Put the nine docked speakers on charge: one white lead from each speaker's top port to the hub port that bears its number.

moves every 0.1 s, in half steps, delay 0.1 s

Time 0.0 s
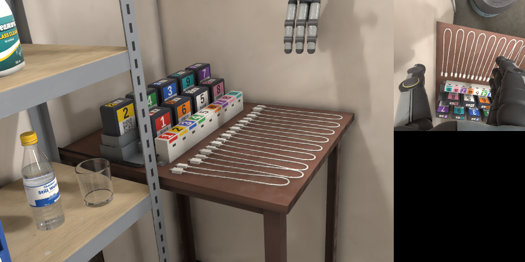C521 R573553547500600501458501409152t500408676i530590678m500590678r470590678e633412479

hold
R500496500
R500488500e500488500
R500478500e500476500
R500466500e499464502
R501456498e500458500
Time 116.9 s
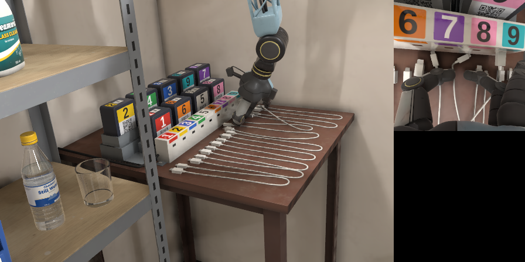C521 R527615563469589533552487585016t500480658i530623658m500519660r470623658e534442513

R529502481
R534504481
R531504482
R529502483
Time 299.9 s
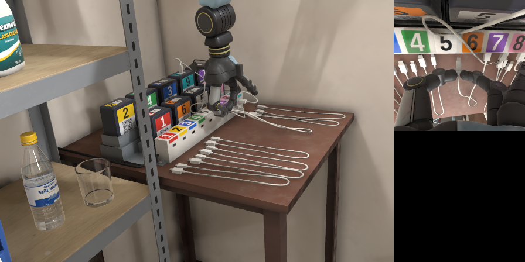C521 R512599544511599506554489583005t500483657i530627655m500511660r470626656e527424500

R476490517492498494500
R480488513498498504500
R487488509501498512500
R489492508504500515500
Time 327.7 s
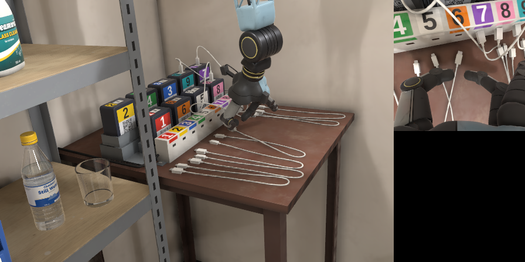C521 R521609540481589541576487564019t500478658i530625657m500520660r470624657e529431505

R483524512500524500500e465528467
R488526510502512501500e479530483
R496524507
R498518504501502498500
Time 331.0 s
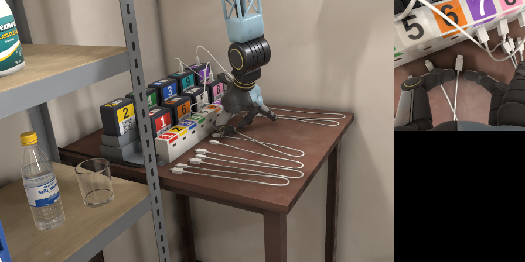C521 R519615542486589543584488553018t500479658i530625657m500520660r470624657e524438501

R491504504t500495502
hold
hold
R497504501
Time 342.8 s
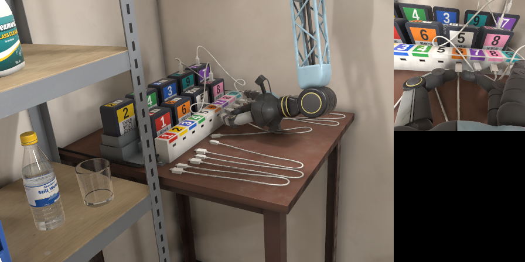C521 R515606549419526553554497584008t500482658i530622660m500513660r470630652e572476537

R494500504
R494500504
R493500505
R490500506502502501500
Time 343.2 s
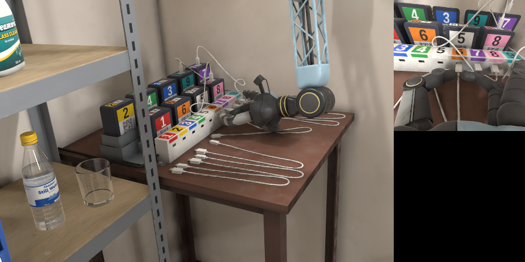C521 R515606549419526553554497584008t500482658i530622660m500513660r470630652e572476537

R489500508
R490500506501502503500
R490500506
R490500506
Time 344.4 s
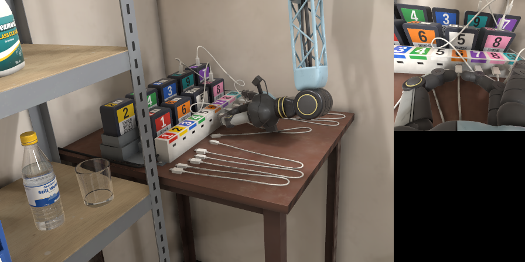C521 R513606550419524553554497584009t500482657i530625657m500514659r470628653e572477536

R480498513r500501499
Re487498496
hold
hold
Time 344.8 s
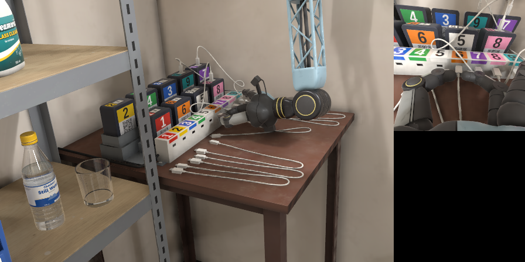C521 R512606550419523554555497584009t500482657i530626655m500514659r470629653e571477536

hold
hold
hold
R490500506
R496500504
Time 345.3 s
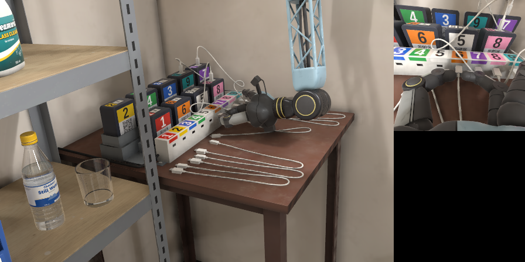C521 R512606550419523554555497584009t500482657i530626655m500514659r470629653e571477536

R499500502
R500500500
R500500500
R500500500
hold
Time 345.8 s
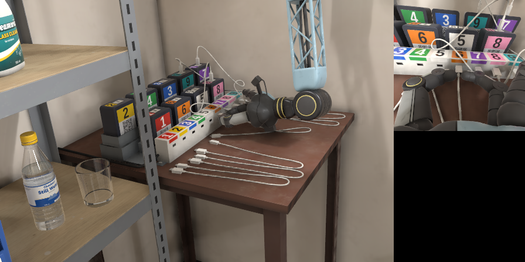C521 R513606550419523553554497584009t500482658i530626655m500514660r470629653e571477536

hold
R501500498t500498500i500498501m500505500r500496504
R503500499t500493501m500510501
R504496497t500492501i500499501m500512501r500496504
R505492498t500494500m500510501
R508486497499500497500t500498500m500507501
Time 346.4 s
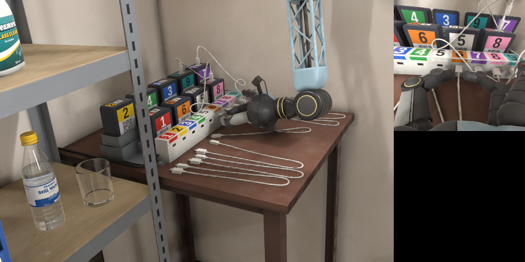C521 R513606550419523553554497584019t500478658i530624657m500519660r470626656e571477536

R508480497494502495500m500504500
R504476496484504487500m500499500
R504478493477506479500m500497500
R502480492473506473500m500496500
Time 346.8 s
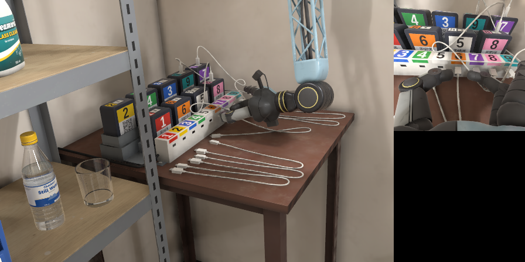C521 R515602549420529553555499583027t500475658i530625657m500526660r470625657e571470537

R500482487472506471500
R499484484476506468500
R497488483478506467500
R496492482482504464500
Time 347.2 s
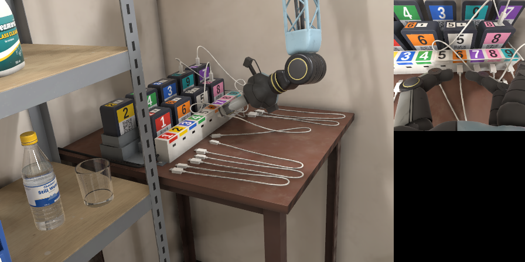C521 R515599547432555549560502580024t500476658i530625657m500522660r470625657e566446535

R495494482486504462500
R496494480487504460500
R494496481489506459500
R493496483494508459500
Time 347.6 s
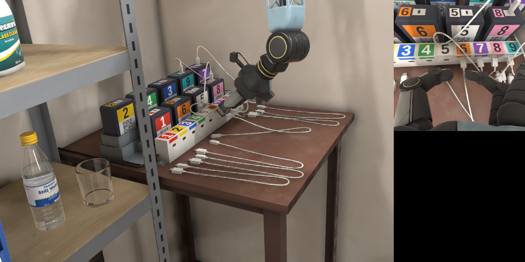C521 R515598543450574544562495578023t500476658i530625657m500522660r470625657e553431525

R491500482498508459500
R490502479499506462500e398466404
R488508479499506466500e409482410
R487520485498504477500e435506438
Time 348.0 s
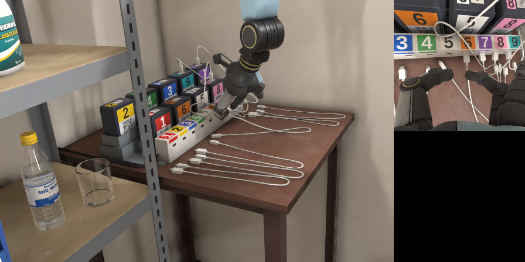C521 R514599539473585544562480576023t500476658i530625657m500522660r470625657e535424508

R484532492e457528465
R489526499e481524488
R496510500e490512493
Re498502499
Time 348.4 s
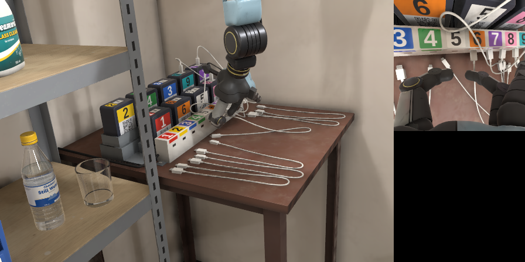C521 R512604537480587544562477575023t500476658i530625657m500522660r470625657e529428504

hold
hold
hold
hold
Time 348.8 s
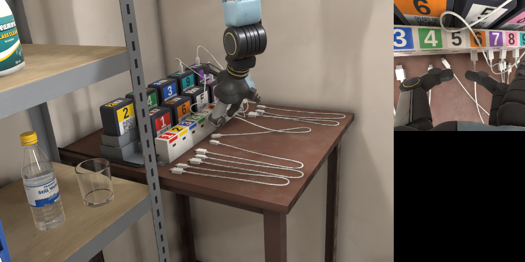C521 R512604537480587544562476575023t500476658i530625657m500522660r470625657e529428504

R487516507t500501500m500498500
R478534513t500504500m500496500
R476540513t500503498i500498502m500494497r500499501
R482534509t500501500i500499500m500499500r500499500
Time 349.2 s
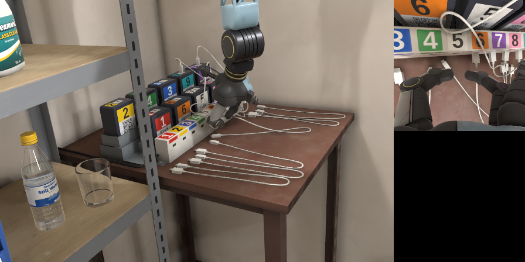C521 R510607539480587544562476575021t500476658i530625657m500521660r470625657e528431504

R489524504t500499500i500500499m500499500
R495518502t500504498i500498502m500493497r500499501
R497510501t500509495i500495504m500485492r500497502
R498508504500500500500t500511494i500492506m500481490r500494505
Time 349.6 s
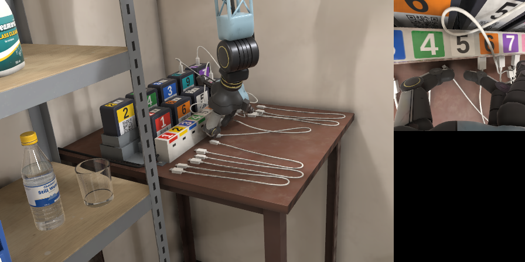C521 R507612540480587544562476575017t500478658i530624657m500518659r470620661e526437504

Rt500499502i500502498m500505504r500504496
Rr500506494
Ri500506496m500512507r500507493
Ri500503498m500506503r500507493
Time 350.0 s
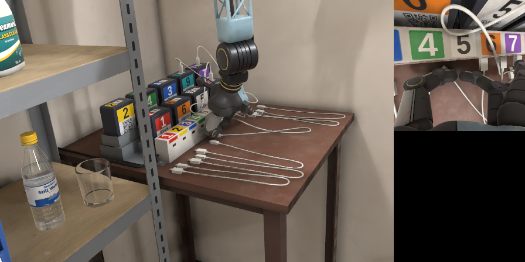C521 R507613540480587545562476575009t500482657i530623658m500514659r470621660e526437504

R500500500t500497501m500504501r500506495
Rt500496502m500504501
Rm500504501r500503497
Rm500504501r500499500
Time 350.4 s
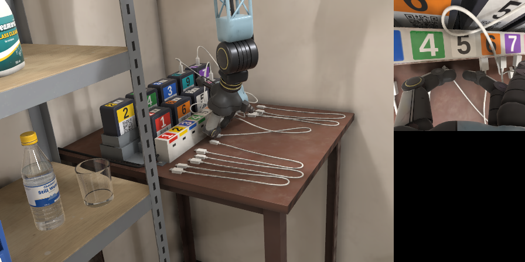C521 R507613540480587544562476575013t500481657i530625657m500517660r470626656e526437504

hold
Rt500497502
hold
Rt500496502
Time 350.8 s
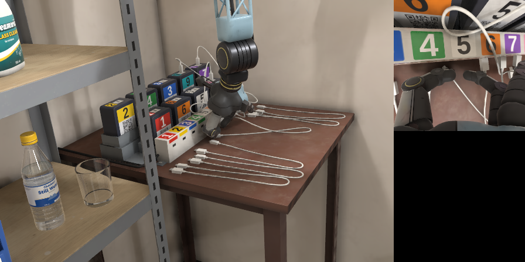C521 R507613540480587544562476575014t500480657i530625657m500518660r470624657e526437504

hold
Rt500496503r500500501
hold
hold
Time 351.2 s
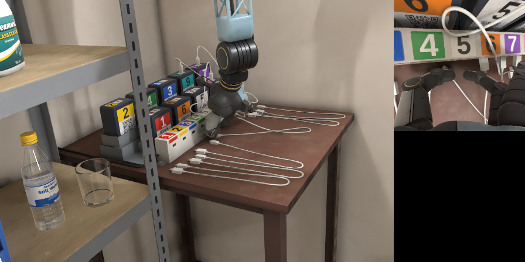C521 R507612540480587544562476575016t500479657i530625657m500518660r470625656e527437504

R507502499r500499500
R517502497
R528504494t500498502r500501499
R536504491r500505496
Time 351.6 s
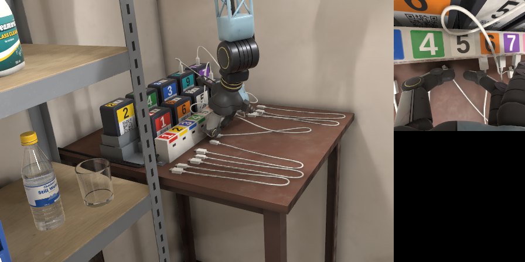C521 R508612540480587544562476575016t500479658i530625657m500518660r470621660e528437505

R540504491r500505496
R538502492t500500501r500502498
R530502493t500501499
R521500493t500502498r500500499
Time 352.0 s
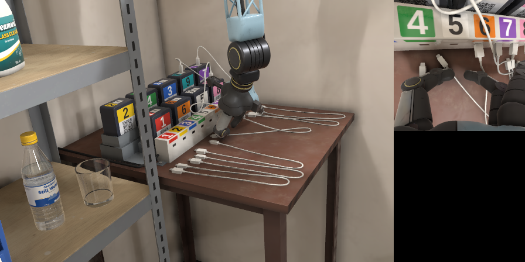C521 R515613538480587544562476575019t500478660i530625657m500520661r470625657e530437508

Rm500499500
R505498498r500504496
R500492500m500498499
R500484500500498500500r500505496
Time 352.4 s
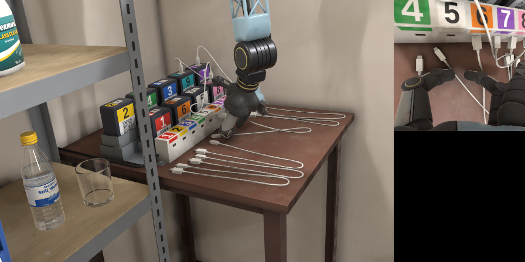C521 R518613537480587544562476575017t500479658i530625657m500519661r470621660e531437509

R504480493497492501500r500505496
R510482485494486504500
R513486478492480507500r500501499
R513486478489476508500
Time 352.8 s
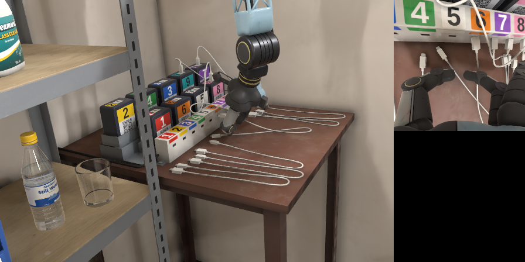C521 R519609535477588542558478578016t500479658i530625657m500519660r470624657e534433511

R512488477489474508500
R510490480490476506500
R507496486493484505500
R503498495
